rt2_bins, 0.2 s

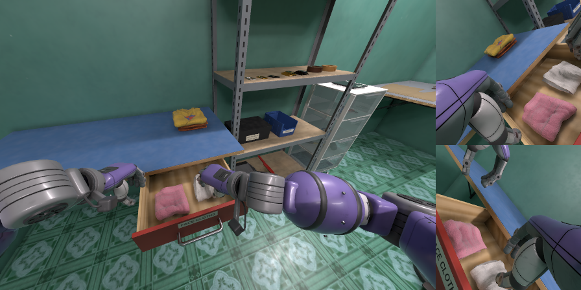R 495 -90 817, 40 4 -92, 75 55 35, 34, tips 15 22 125, 21 71 126, 4 71 125, -13 72 122. L 517 119 853, 14 -5 -99, -93 33 -14, 37, tips 15 -21 124, 21 -73 125, 4 -73 125, -13 -74 122. Base. Head -17 36. Camera 202 -26 1202, 78 -24 -58, -30 -95 0

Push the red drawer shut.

0 122 138 125 137 114 109 169 128 128 128 128 128 128 128 127 128 128 127 128 128 128 128 128 128 128 156 128 128 128 128 128 128 128 128 128 128 128 128 128 128 128 128 128
